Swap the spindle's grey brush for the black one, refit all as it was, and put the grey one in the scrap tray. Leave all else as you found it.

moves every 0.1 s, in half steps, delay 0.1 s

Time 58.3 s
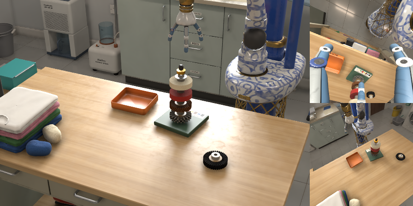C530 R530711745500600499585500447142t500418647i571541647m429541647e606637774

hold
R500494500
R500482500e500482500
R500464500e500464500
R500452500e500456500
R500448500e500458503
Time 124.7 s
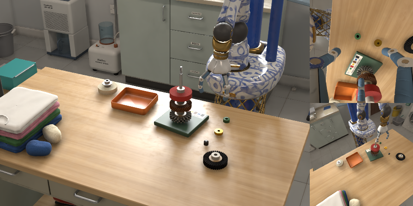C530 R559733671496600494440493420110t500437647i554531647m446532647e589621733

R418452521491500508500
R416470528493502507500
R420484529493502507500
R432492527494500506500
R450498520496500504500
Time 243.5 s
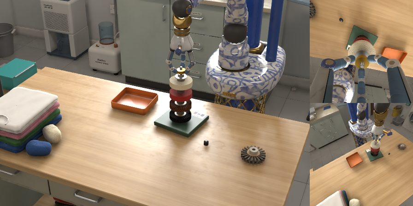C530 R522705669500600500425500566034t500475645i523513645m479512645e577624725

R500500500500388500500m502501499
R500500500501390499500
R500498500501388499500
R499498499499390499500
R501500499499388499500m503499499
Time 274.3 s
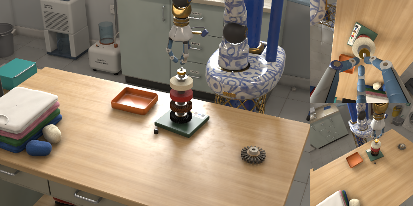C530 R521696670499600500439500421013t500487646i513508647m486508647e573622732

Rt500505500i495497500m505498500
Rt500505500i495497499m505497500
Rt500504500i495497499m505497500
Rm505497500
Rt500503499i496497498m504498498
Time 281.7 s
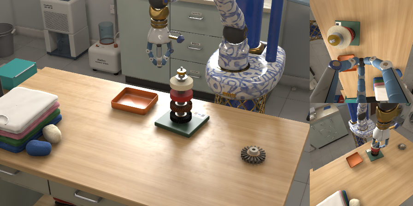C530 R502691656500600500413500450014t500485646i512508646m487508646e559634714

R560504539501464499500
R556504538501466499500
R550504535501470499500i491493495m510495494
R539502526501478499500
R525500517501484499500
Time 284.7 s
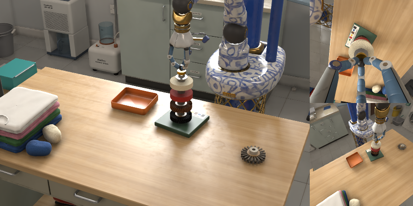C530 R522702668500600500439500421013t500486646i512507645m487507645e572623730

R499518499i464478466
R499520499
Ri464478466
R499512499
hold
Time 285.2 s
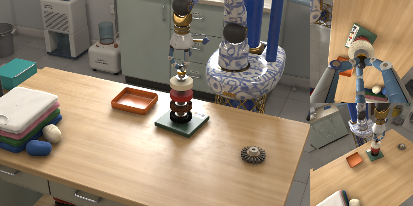C530 R522703668500600500439500420010t500488644i509510644m486502644e572623729

Rt500528480i471472468m539492469
Rt500524483i477470471m531499477
Ri480470473m530501478
Rm530501479
Rt500519486i485470477
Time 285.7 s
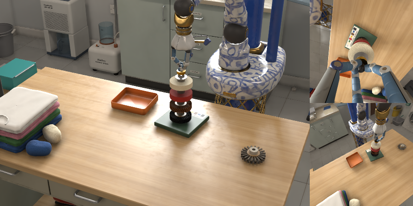C530 R524704667500600500440500420011t500496640i492517638m493484636e572623729

Rt500511493i489471481m526506485
hold
Rt500506499i489471481m526506486
Rt500508498i491473486m529504481
R493508504t500506498i496478491m528503481
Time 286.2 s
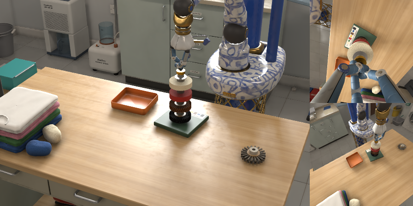C530 R523703667500600500440500420021t500512632i478509627m497481636e572623729

R491506505t500488507i510487503m514510494
R491504505t500469511i534500515m491520506
R493504507t500461513i546507518m478528510
R494502508t500460514i544509518m479529510
R495504513t500460512m483531510
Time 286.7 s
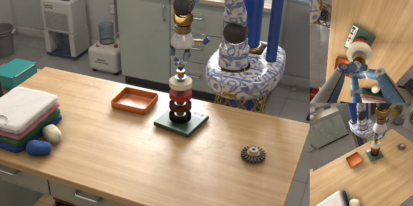C530 R522702666499600500440499420015t500506634i483506628m488482637e572623729

Rt500459510i531505512m488532509
R491508503t500457505i507498501m502516502
Rt500459502i499496499m509501498
Rt500470499i502499500m502500499
Rt500492497m500499500
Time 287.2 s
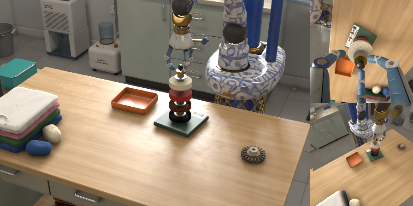C530 R522703668500600500439500421059t500441649i521513646m476515646e572624729

Rt500507498m498500501
Rt500514500i502501501
Rt500516500
Rt500517500
Rt500513500
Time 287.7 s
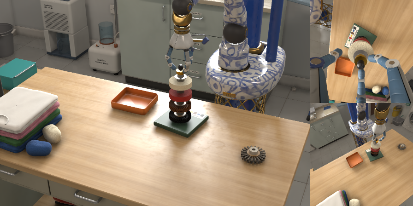C530 R522703668500600500439500420059t500443647i524514647m476514646e572623729

Rt500512500
Rt500512500
Rt500512500
Rt500511500
Rt500502499i496497498m504497498
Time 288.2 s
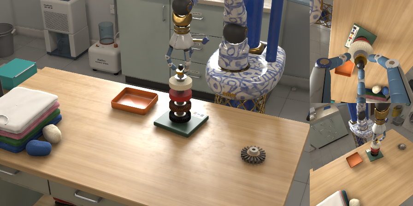C530 R522703668500600500439500420046t500463647i524514647m476514646e572623729

Rt500501500i499499500m501500500
R500490500t500505500i498499500m502499500
R500476500t500504501
R499468501t500505500
R494470503t500502499i496498499m503498499
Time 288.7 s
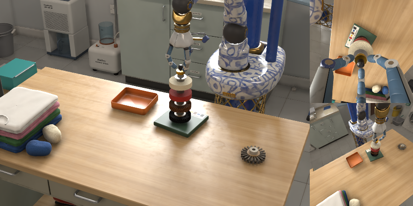C530 R522700668500600500439500420037t500472647i522513646m478513646e572623730

R494480500t500501500i500500501m499500501
R497492500i501501500
R500498500t500501501m499501501
Rt500501500i499499500m501500500
Rt500506500i496498500m505497500
hold
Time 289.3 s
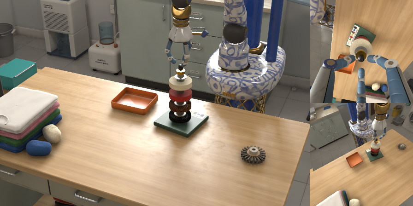C530 R521696668500600500439500420034t500475647i521513646m478513647e572623730

Rt500506500i496498500m505497500
Rt500506500i496498500m505497500
Rt500506500i496497500m505497500
Rt500506500i496497500m505497500
Rt500506500i496497500m505497500
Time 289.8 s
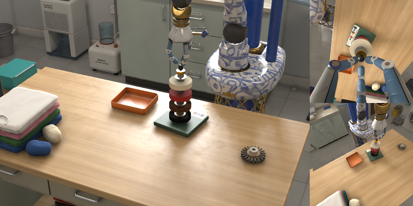C530 R521696668500600500439500420018t500484647i515509647m485508647e572623730

Rt500506500i496498500m505497500
Rt500506500i496498500m505497500
Rt500506500i496498500m506497500
Ri496497500m505497500
Ri495497500m504497499
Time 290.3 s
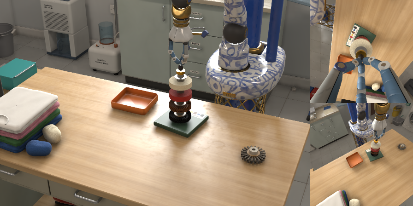C530 R521696668500600500439500420004t500493647i510506647m492505647e572623730

Ri495497500
Rt500504498i497498498m506496497
Rt500505497i496498497m507496496
hold
Rt500506497i495497497m507495496
Rm507495496
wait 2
R500502500t500505497m507496496
R500506500
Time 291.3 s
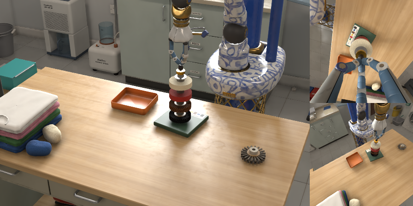C530 R521696668500600500439500420000t500494647i508504647m494504648e572623730

R500512500m506496496
R500514500
R500514500t500506497i494497497m508495496
R500516500t500508496i492495495m510493494
R500518500
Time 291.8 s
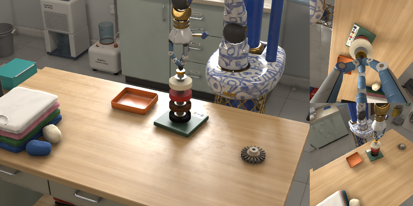C530 R521698668500600500439500421000t500494647i507505647m494505648e572623730

Rt500509497
R501520499m511492494
hold
hold
hold
R499500496
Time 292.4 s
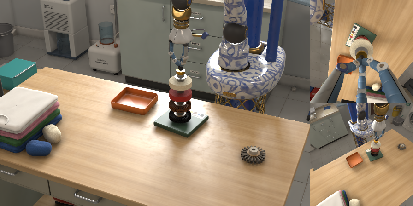C530 R521698668499600500439500421000t500495647i507505647m494506648e572623730

R500494494t500507496i493495496m510492494
R503478497t500492501i506503501m496500500
R509460495t500464503i529517503m470515502
R532464472t500447500i545526500m454526499
R558478445t500455497i539523498m458524498
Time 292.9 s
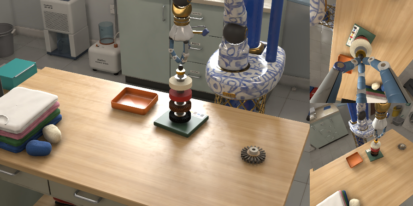C530 R522693667500600500439500420017t500483650i515509648m487507649e573623730

R575498431
R581518428t500491498
R576540435
R572558439
R566570442i501500500
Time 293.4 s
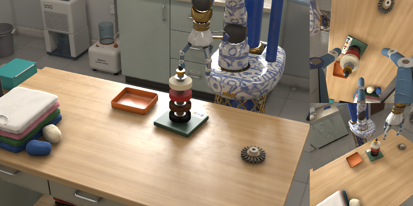C530 R540695650500600501439500421109t500437647i554532646m446531647e575625723

R563574445
R563576448
R562576449
R560576448
R560576448
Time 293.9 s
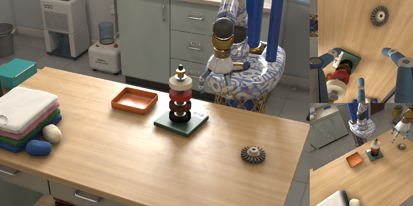C530 R556713636500600501439501421110t500437647i555532646m446531647e578631710

R562576446
R563578448
R562578446
R562576446
R559572449
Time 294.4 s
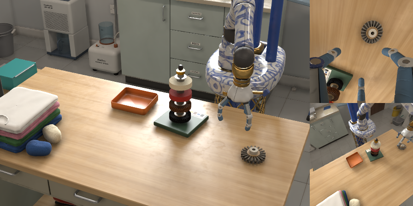C530 R575736620500600501439501421110t500437647i555532646m446531647e583643694

R553568452
R540552464
R526534475
R513516488
hold
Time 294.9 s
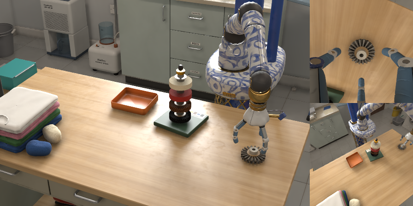C530 R587752609500600501439501421110t500437647i555532646m446531647e588657683

R499500501
hold
hold
hold
R499512501
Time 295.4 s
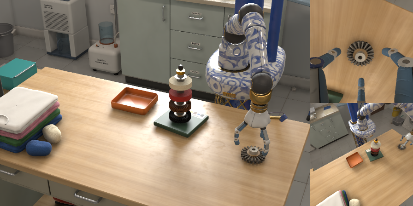C530 R588752608500600500439501421110t500437647i555532646m446531647e588658683

R498526504
R500538503
R500542503
R500540500
R500532500t500503500i497498500m502499500
